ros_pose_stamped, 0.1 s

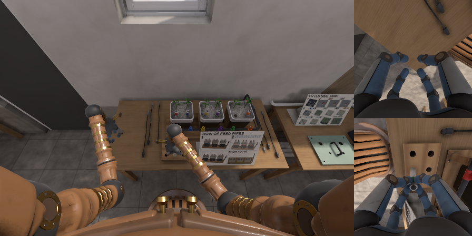R 467 17 138, 1 0 -100, 71 -71 0, 14, tips 0 -15 178, 17 0 178, 0 18 179, -16 0 178. L 548 437 197, 0 0 -100, 0 -100 0, 40, tips 0 30 179, 30 0 179, 0 -30 179, -30 0 179. Base. Head 0 57. Camera 105 2 1116, 54 0 -84, 0 -100 0
right_pose: {position: {x: 0.4673, y: 0.0169, z: 0.1376}, orientation: {x: 0.924, y: 0.381, z: 0.002, w: 0.001}}
right_gripper: {position: 0.0138}
right_thumb: {thumb_x: 0.0000, thumb_y: -0.0154, thumb_z: 0.1784}
right_index: {index_x: 0.0174, index_y: -0.0001, index_z: 0.1785}
right_middle: {middle_x: 0.0002, middle_y: 0.0180, middle_z: 0.1786}
right_ring: {ring_x: -0.0161, ring_y: 0.0001, ring_z: 0.1785}
left_pose: {position: {x: 0.5483, y: 0.4370, z: 0.1967}, orientation: {x: 1.000, y: 0.000, z: -0.001, w: 0.001}}
left_gripper: {position: 0.0403}
left_thumb: {thumb_x: 0.0000, thumb_y: 0.0304, thumb_z: 0.1788}
left_index: {index_x: 0.0300, index_y: 0.0000, index_z: 0.1789}
left_middle: {middle_x: 0.0000, middle_y: -0.0295, middle_z: 0.1787}
left_ring: {ring_x: -0.0300, ring_y: 0.0001, ring_z: 0.1789}
base: {forward: 0.0000, left: 0.0000, turn_left: 0.000}
head: {pan: 0.000, tilt: 0.999}

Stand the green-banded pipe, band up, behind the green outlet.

right_pose: {position: {x: 0.4673, y: 0.0168, z: 0.1409}, orientation: {x: 0.924, y: 0.381, z: 0.003, w: 0.001}}
right_gripper: {position: 0.0001}
right_thumb: {thumb_x: 0.0000, thumb_y: 0.0076, thumb_z: 0.1634}
right_index: {index_x: -0.0156, index_y: -0.0001, index_z: 0.1545}
right_middle: {middle_x: 0.0002, middle_y: -0.0159, middle_z: 0.1546}
right_ring: {ring_x: 0.0169, ring_y: 0.0001, ring_z: 0.1545}
left_pose: {position: {x: 0.5481, y: 0.4372, z: 0.1968}, orientation: {x: 1.000, y: 0.000, z: 0.000, w: 0.000}}
left_gripper: {position: 0.0408}
left_thumb: {thumb_x: 0.0000, thumb_y: 0.0306, thumb_z: 0.1786}
left_index: {index_x: 0.0304, index_y: 0.0000, index_z: 0.1790}
left_middle: {middle_x: 0.0000, middle_y: -0.0297, middle_z: 0.1790}
left_ring: {ring_x: -0.0304, ring_y: 0.0000, ring_z: 0.1790}
